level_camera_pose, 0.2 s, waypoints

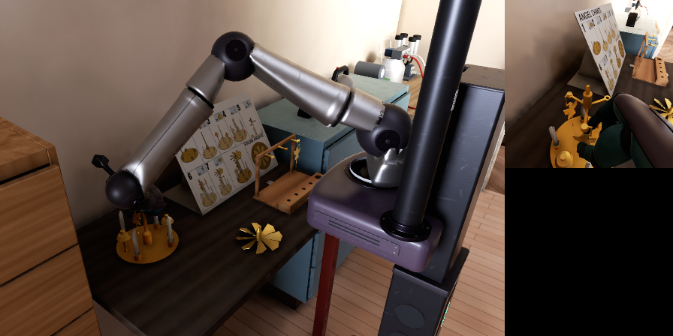R -289 601 844, -45 85 28, 54 0 84, 6, tips 15 31 124, 16 59 125, 6 44 66, -10 42 58, -22 41 53. Base. Camera 740, 1 49 87, 100 -2 0
R428650461455585528554500584006t500500500i500500500m500500500r500500500l500500500 B500500500

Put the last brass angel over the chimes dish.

R433641461454584529551498586016t500494500i499510500m500499505r500499505l501498503
